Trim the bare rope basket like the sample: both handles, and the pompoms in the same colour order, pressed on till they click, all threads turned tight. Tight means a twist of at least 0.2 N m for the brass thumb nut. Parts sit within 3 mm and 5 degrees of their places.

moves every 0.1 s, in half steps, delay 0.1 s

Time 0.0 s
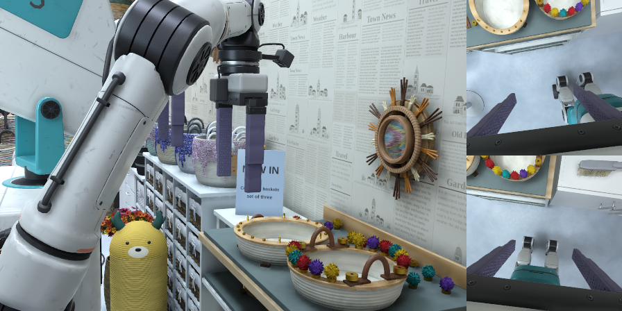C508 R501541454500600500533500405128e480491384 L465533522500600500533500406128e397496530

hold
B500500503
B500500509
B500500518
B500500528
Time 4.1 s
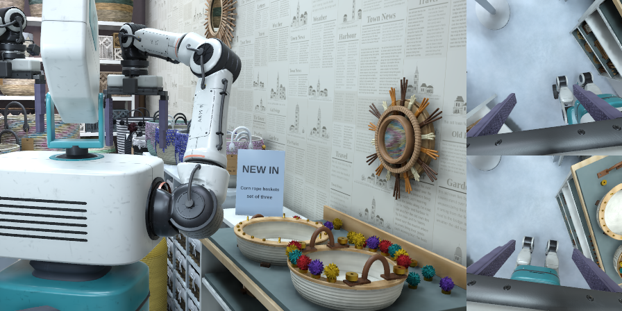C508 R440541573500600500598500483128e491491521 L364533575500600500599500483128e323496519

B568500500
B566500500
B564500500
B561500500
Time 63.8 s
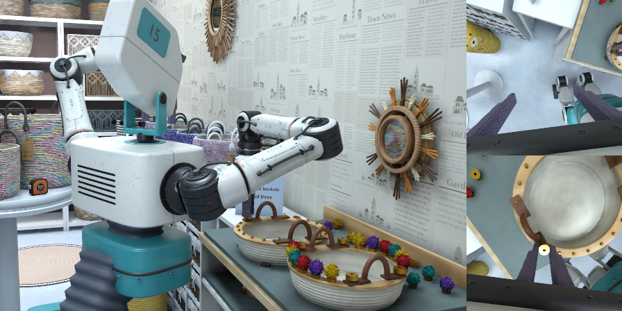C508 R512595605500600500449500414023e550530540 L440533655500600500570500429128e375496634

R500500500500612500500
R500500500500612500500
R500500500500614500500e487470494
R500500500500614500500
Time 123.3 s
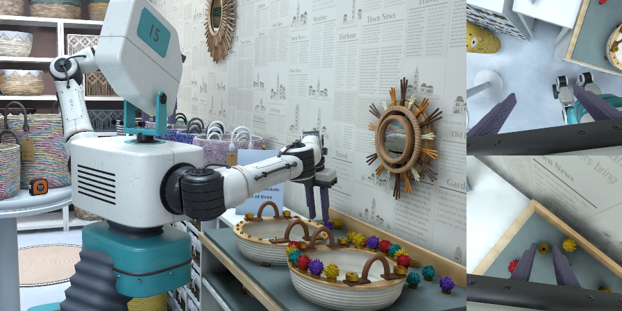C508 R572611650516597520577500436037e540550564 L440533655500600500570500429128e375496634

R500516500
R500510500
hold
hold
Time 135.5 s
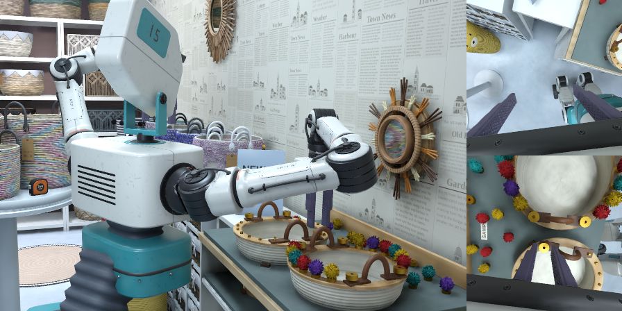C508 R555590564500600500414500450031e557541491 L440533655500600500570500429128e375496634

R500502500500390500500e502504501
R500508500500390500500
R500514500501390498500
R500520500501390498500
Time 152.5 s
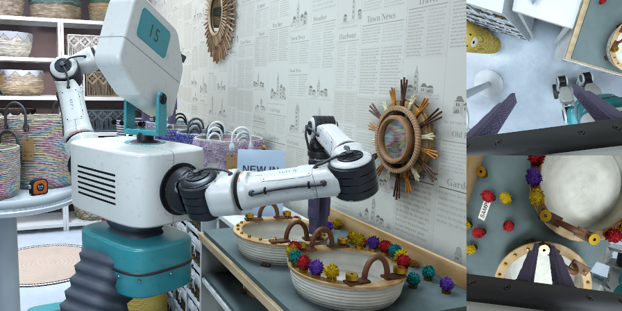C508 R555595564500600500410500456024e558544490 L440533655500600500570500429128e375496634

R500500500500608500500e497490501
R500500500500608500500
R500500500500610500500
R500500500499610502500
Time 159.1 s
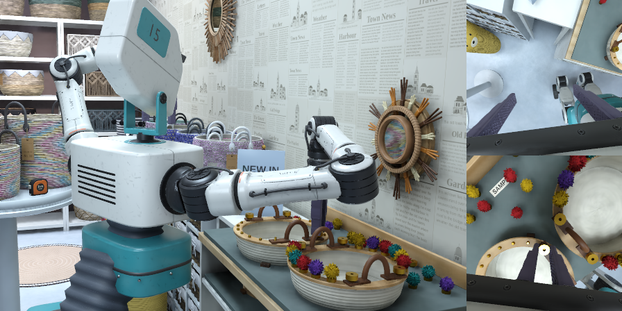C508 R555595564500600500435500424023e558544490 L440533655500600500570500429128e375496634

R500500500500612500500
R500500500500610500500e496488498
R500500500500610500500
R500500500500610500500
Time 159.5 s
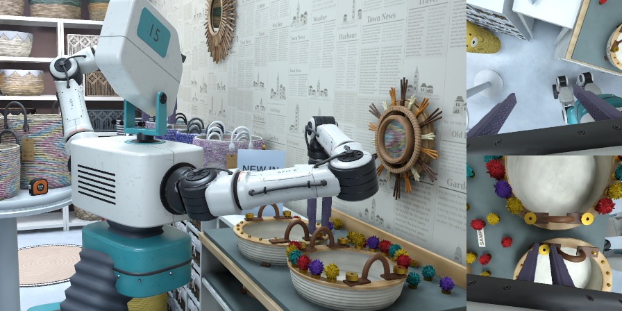C508 R555595564500600500400500498023e557543490 L440533655500600500570500429128e375496634

R501500498500606500500
R500500500500584500500
R500500500500558500500
R500500500500548500500
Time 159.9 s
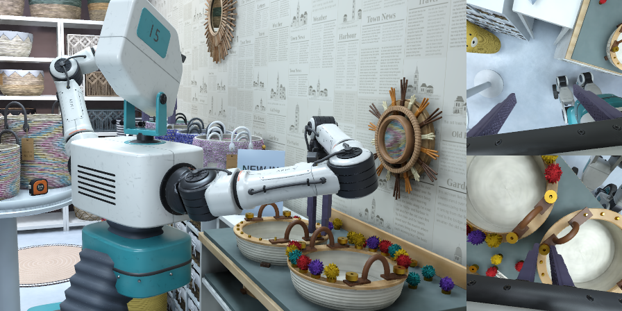C508 R555595564500600500423500563023e557542490 L440533655500600500570500429128e375496634

R500500500500546500500
R500500500500546500500e497492496
R500500500500546500500
R500500500500546500500
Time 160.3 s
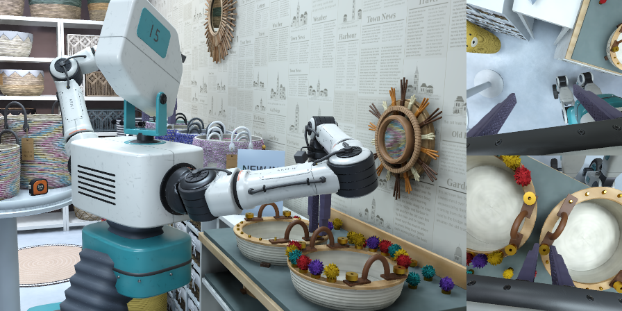C508 R555595564500600500449500586023e557541490 L440533655500600500570500429128e375496634

R500500500500544500500
R500500500500534500500
R500500500500522500500
R500500500500492500500
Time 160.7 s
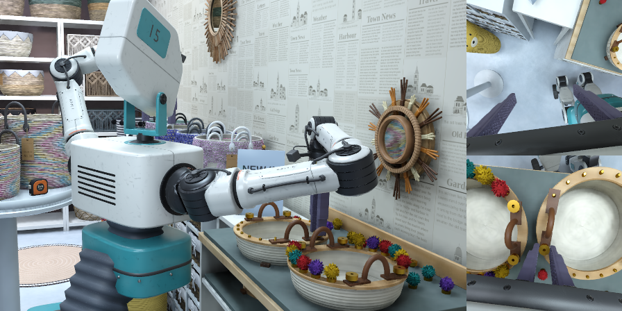C508 R555595564500600500474500597023e557541490 L440533655500600500570500429128e375496634

hold
hold
hold
hold
R500500500500526500500
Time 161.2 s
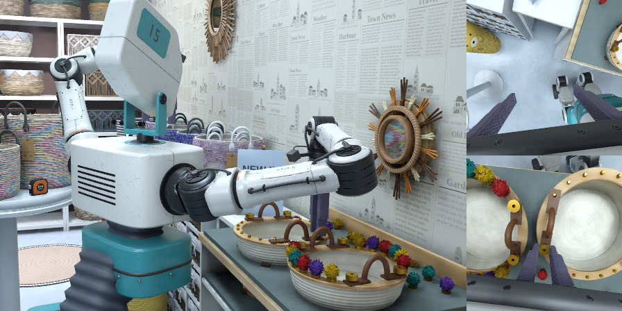C508 R555595564500600500470500595023e557541490 L440533655500600500570500429128e375496634

R500500500500556500500
R500500500500572500500
R500500500500576500500
R499500502500572500500e496488498
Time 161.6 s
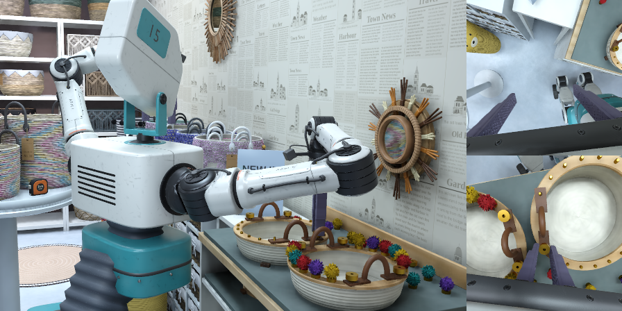C508 R555595564500600500511500599024e557541490 L440533655500600500570500429128e375496634

R499500502500560500500
R501500503502536501500
R501500503502514501500
hold
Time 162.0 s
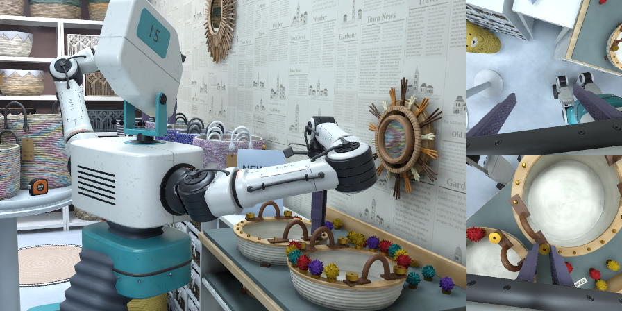C508 R555595563500600500545500589024e556540489 L440533655500600500570500429128e375496634

hold
R501500503501500498510
R501500503501500498506
hold
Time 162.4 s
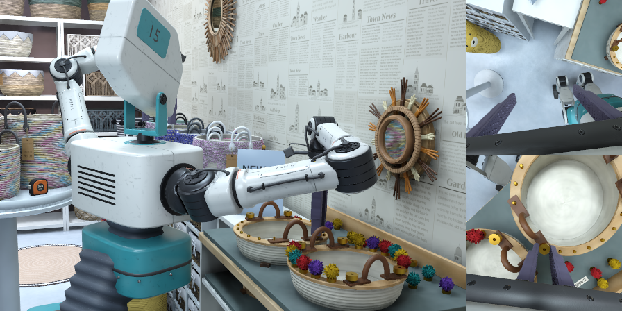C508 R555595563500600500545500589024e556540489 L440533655500600500570500429128e375496634

hold
R502500501500500500500
R500500500
R498494499
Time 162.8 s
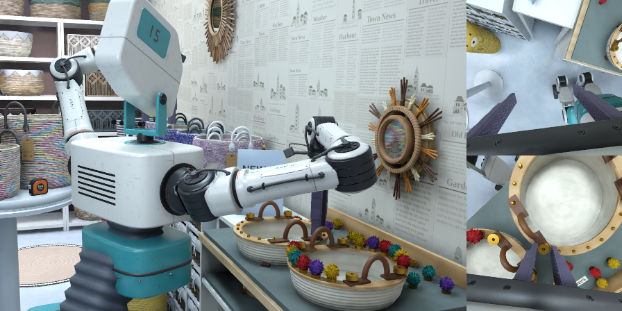C508 R555595564500600500546500589030e556540490 L440533655500600500570500429128e375496634

R499466497
R501438494500494500500
R510430485501462503500
R523438476502426505500
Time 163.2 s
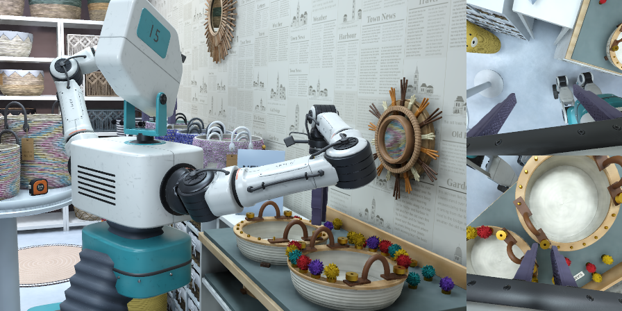C508 R556584562499600500534500594030e556537489 L440533656500600500570500429128e375496634

R539470475501412507500
R550500480499410506500
R551516487498410504500e505510504
R548520492498410504500e505506512
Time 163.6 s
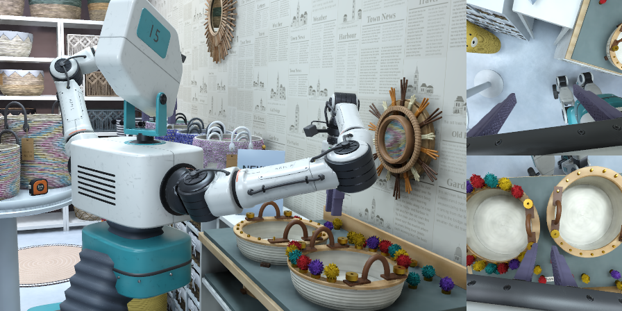C508 R566581558494600498467500594030e556539489 L440533655500600500570500429128e375496634

R546520496496410503500e506504519
R546520498496410503500e505494522
R543518499496410503500e503490521
R542516501496410503500e501486521
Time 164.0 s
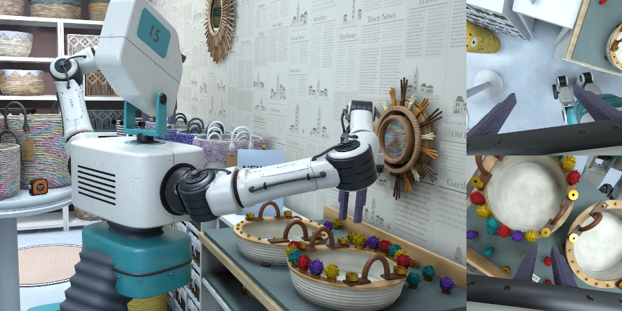C508 R576586557494599492415500552030e557539494 L440533655500600500570500429128e375496634

R542518501496410500500e501488521
R541518502494410499500e502496519
R541518502494410499500
R541518502494410499500
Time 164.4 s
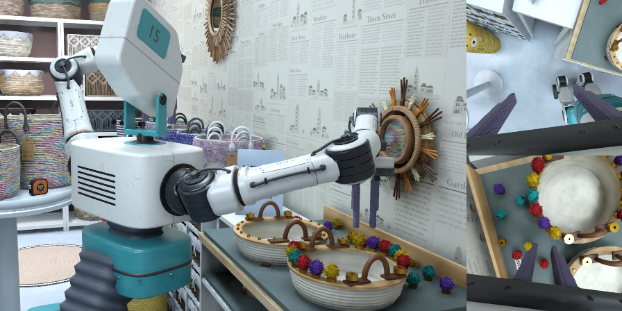C508 R585590557502599486401500486030e558538498 L440533655500600500570500429128e375496634

R544516501495410497500
R545516504495410496500
R545518504497410496500
R545518504497410496500e498506481
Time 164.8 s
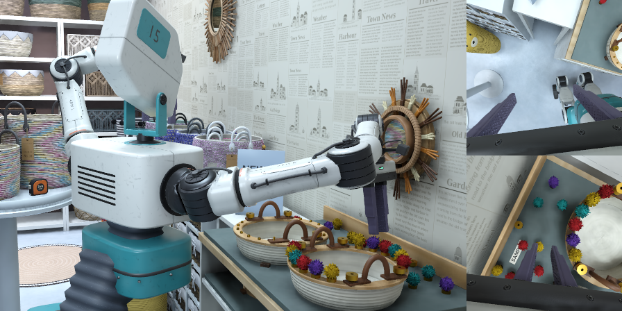C508 R595593558514598487433500426030e559540498 L440533656500600500570500429128e375496634

R548518506496410494500
R552518508499410493500
R556522508499410493500
R560522509499412493500
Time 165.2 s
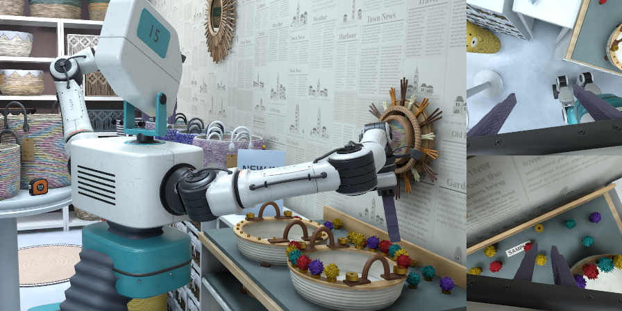C508 R607598560523597499496500400030e558543493 L440533655500600500570500429128e375496634

R554520508500428496500
R543516508502450496500
R524508505502474496500
hold
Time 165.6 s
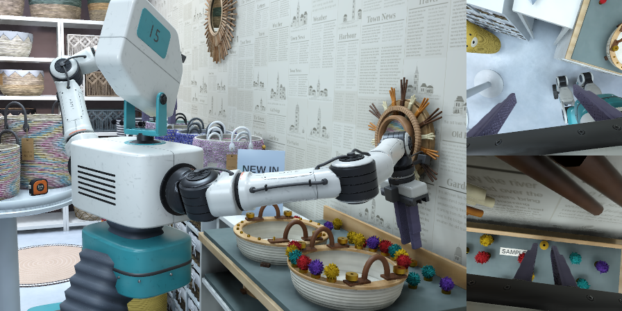C508 R616601561524597509535500406030e559546493 L440533655500600500570500429128e375496634

hold
hold
R500516500500500500507
R500532500
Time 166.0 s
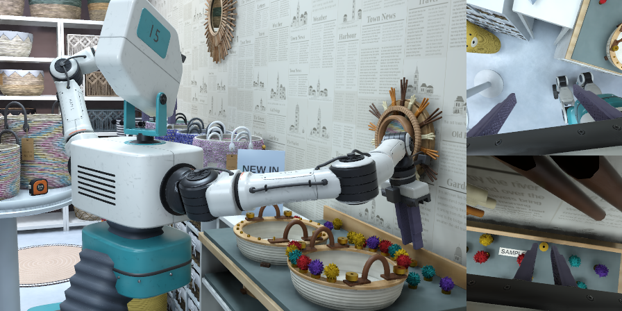C508 R616603561524597510535500406030e559547492 L440533655500600500570500429128e375496634

R499538502
R499538502
R500532500
R500526500
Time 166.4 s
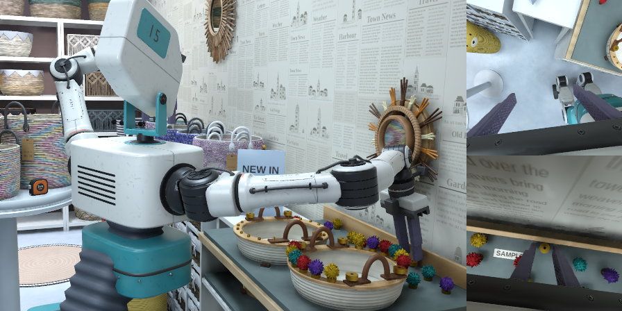C508 R616611562524597509535500406037e559549492 L440533655500600500570500429128e375496634

R500516500
R500510500
hold
hold
